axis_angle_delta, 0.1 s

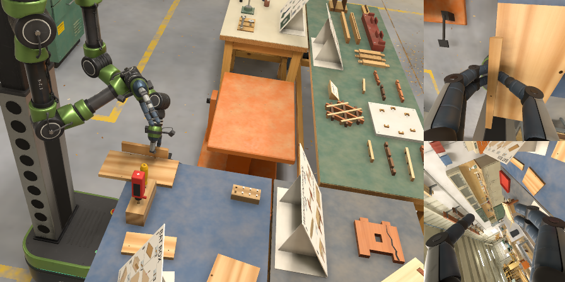R 455 -217 1241, 60 -75 -28, 5 39 -92, 70, tips 0 -44 145, 12 43 147, -12 43 147. L 396 43 853, -3 13 -99, 2 -99 -13, 9, tips 0 12 144, 12 -14 146, -12 -14 146. Base. Camera 758 -1344 2108, -6 77 -64, 98 16 9

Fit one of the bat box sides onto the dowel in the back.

right position: 0.0 0.0 0.0; rotation: -0.24 -0.97 -0.03 0.1; gripper: 7.0; thumb: 0.0 0.0 0.0; index: 0.0 0.0 0.0; middle: 0.0 0.0 0.0
left position: 0.0 -0.1 -0.3; gripper: 0.0; thumb: 0.0 -2.9 -1.6; index: 0.0 2.7 -1.4; middle: 0.0 2.8 -1.6
base: 0.0 0.0 0.0
